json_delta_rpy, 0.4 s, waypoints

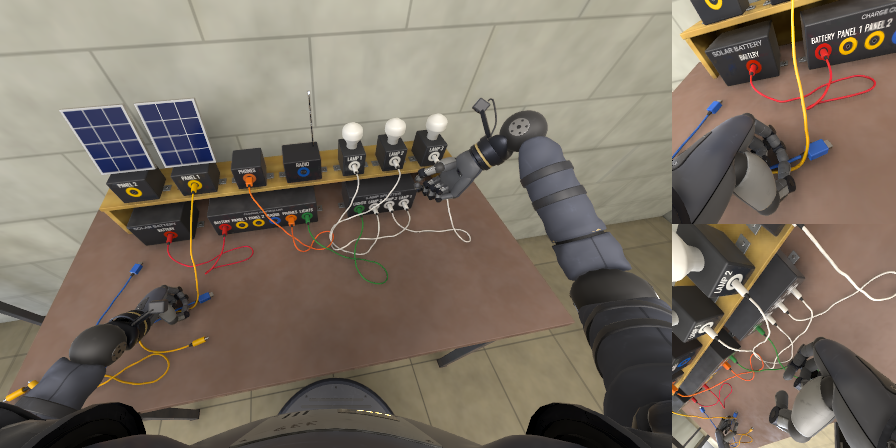R 565 -181 231, -17 95 -26, 28 -20 -94, 7, tips 18 31 106, 18 63 108, 6 44 74, -10 41 66, -21 39 59. L 358 380 -1, 17 -33 -93, -88 -47 0, 0, tips 18 -39 106, 20 -50 107, 7 -45 63, -10 -43 56, -22 -42 51. Base. Head 0 53. Camera 124 0 656, 61 0 -80, 0 -100 0

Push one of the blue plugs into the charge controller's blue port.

{"right": {"position": {"x": 0.7, "y": 0.1, "z": -0.2}, "grip": 0.08, "thumb": {"thumb_x": -0.9, "thumb_y": 0.1, "thumb_z": 0.0}, "index": {"index_x": 0.1, "index_y": -0.2, "index_z": 0.7}, "middle": {"middle_x": 0.0, "middle_y": 0.1, "middle_z": 0.2}, "ring": {"ring_x": 0.0, "ring_y": 0.0, "ring_z": 0.1}, "little": {"little_x": 0.6, "little_y": 0.2, "little_z": -0.2}}, "left": {"position": {"x": 0.2, "y": 0.0, "z": -0.3}, "grip": 0.03, "thumb": {"thumb_x": -0.7, "thumb_y": 6.3, "thumb_z": 0.2}, "index": {"index_x": -2.3, "index_y": -11.0, "index_z": 0.2}, "middle": {"middle_x": 0.0, "middle_y": 1.8, "middle_z": 8.9}, "ring": {"ring_x": 0.0, "ring_y": 2.1, "ring_z": 9.2}, "little": {"little_x": 0.8, "little_y": 2.3, "little_z": 6.2}}}
